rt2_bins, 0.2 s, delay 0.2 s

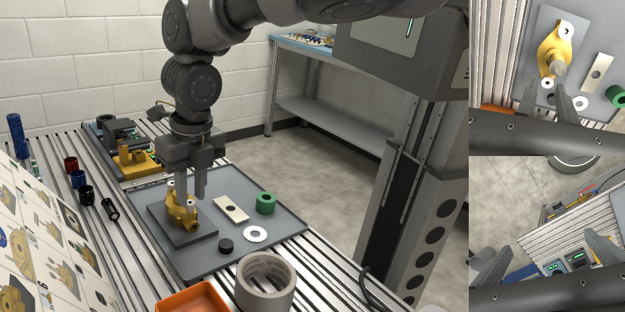R 412 -330 1129, 0 0 -100, 0 100 0, 110. L 559 135 956, 0 0 -100, -93 -37 0, 26. Base. Camera 656 652 1325, -28 -83 -48, -96 29 6

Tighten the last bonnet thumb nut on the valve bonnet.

0 128 128 128 128 128 128 0 129 128 128 128 128 215 195 128 128 128
